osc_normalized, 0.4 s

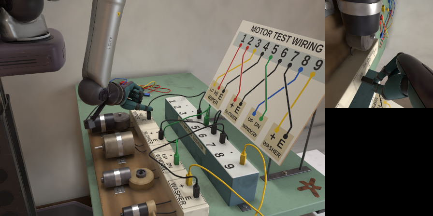R 380 -127 90, 86 -4 -52, 2 100 -4, 0, tips 11 39 124, 18 53 126, 6 45 64, -10 42 57, -22 42 52. Base. Camera 148 -930 489, 30 85 -43, 94 -33 0

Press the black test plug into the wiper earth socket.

[0.007, 0.001, 0.023, 0.000, 0.000, 0.000, 0.76, -0.001, -0.111, 0.018, -0.017, 0.124, 0.011, 0.000, -0.002, 0.020, 0.000, -0.004, 0.039, 0.005, -0.013, 0.032, 0.000, 0.000, 0.000]
